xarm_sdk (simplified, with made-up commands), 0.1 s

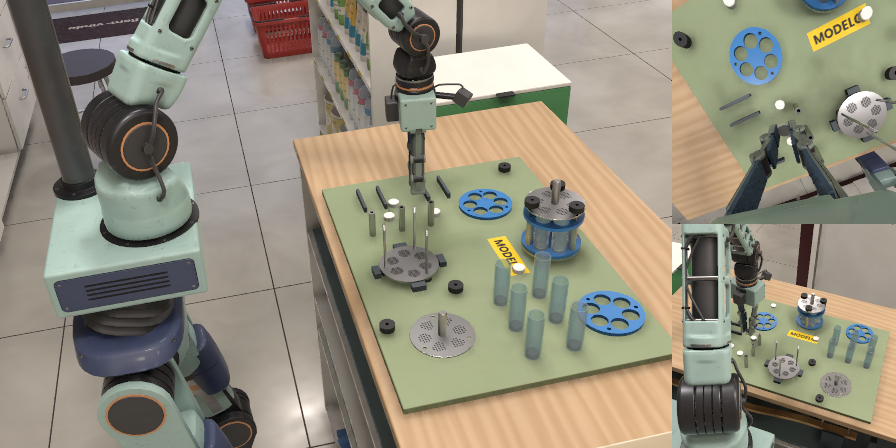R 493 135 93, 1 0 -100, -17 -99 0, 18. Base. Camera 148 -1032 832, 13 82 -56, 98 -20 -7
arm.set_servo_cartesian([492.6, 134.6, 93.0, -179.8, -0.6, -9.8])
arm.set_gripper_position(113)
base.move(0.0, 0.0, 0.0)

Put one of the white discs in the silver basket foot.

arm.set_servo_cartesian([479.7, 94.6, 124.0, -179.9, -0.3, -9.8])
arm.set_gripper_position(65)
base.move(-0.1, 0.1, 0.0)
